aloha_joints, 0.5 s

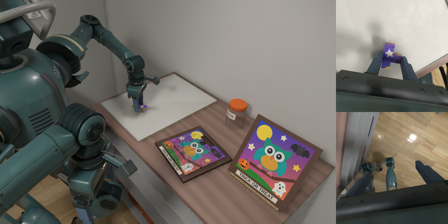R joints 117 58 -95 122 -68 97 -115, 354 -219 251, 0 0 -100, 0 -100 0, 110. L joints 83 104 -103 136 -104 75 30, 247 389 44, 1 0 -100, -7 -100 0, 44. Torso joints 297. Base. Camera 566 -532 756, -15 78 -61, 98 20 1
[1.450, 1.807, -1.802, 2.372, -1.807, 1.304, 0.520, 0.40, 2.039, 1.010, -1.655, 2.134, -1.192, 1.700, -2.002, 1.00, 0.297, 0.000, 0.000, 0.000]

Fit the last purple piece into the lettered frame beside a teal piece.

[1.470, 1.462, -1.716, 2.185, -1.722, 1.372, 0.452, 0.36, 2.039, 1.011, -1.655, 2.135, -1.192, 1.700, -2.003, 1.00, 0.297, 0.000, 0.000, 0.000]
